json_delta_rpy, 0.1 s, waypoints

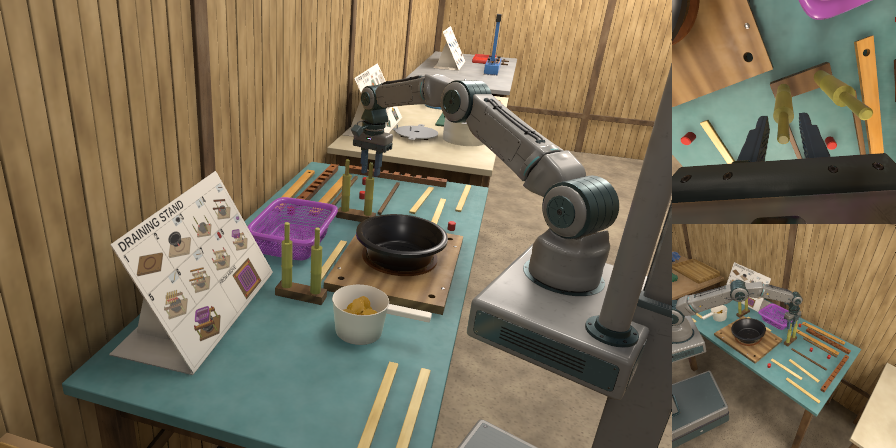R 724 -232 168, 0 0 -100, 100 9 0, 33. Base. Camera -190 1154 771, 54 -72 -43, -79 -61 4

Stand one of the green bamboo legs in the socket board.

{"arm": {"position": {"x": 0.1, "y": 0.0, "z": -13.1}, "rotation": {"roll": -0.7, "pitch": 0.0, "yaw": -0.2}}}
